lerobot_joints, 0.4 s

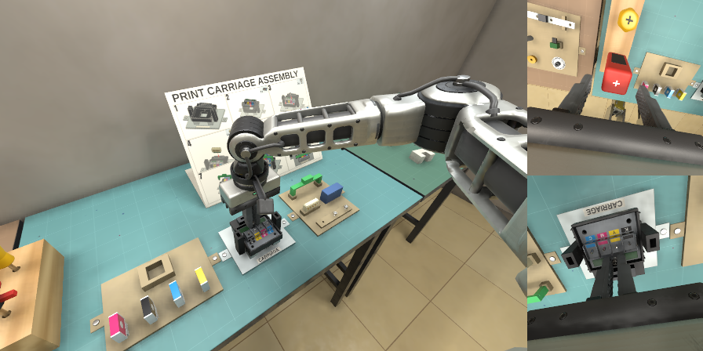R joints 89 31 -100 101 -93 80 -124, 427 -96 56, 0 0 -100, -26 97 0, 8. L joints 128 72 -107 116 -71 102 60, 355 315 248, 0 0 -100, 26 -97 0, 64. Torso joints 421. Base. Camera 121 -26 453, 73 -23 -65, -30 -95 0
{"right_j1.pos": 89.3, "right_j2.pos": 30.6, "right_j3.pos": -100.4, "right_j4.pos": 101.2, "right_j5.pos": -92.8, "right_j6.pos": 79.6, "right_j7.pos": -124.2, "right_grip.pos": 7, "left_j1.pos": 128.3, "left_j2.pos": 71.6, "left_j3.pos": -107.3, "left_j4.pos": 115.9, "left_j5.pos": -70.9, "left_j6.pos": 102.1, "left_j7.pos": 59.7, "left_grip.pos": 58, "t1.pos": 421.2, "forward.pos": 0.0, "left.pos": 0.0, "turn_left.pos": 0.0}

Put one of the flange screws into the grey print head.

{"right_j1.pos": 89.4, "right_j2.pos": 30.7, "right_j3.pos": -100.3, "right_j4.pos": 101.4, "right_j5.pos": -92.7, "right_j6.pos": 79.7, "right_j7.pos": -124.2, "right_grip.pos": 13, "left_j1.pos": 128.3, "left_j2.pos": 71.6, "left_j3.pos": -107.3, "left_j4.pos": 115.9, "left_j5.pos": -70.9, "left_j6.pos": 102.1, "left_j7.pos": 59.7, "left_grip.pos": 58, "t1.pos": 421.1, "forward.pos": 0.0, "left.pos": 0.0, "turn_left.pos": 0.0}
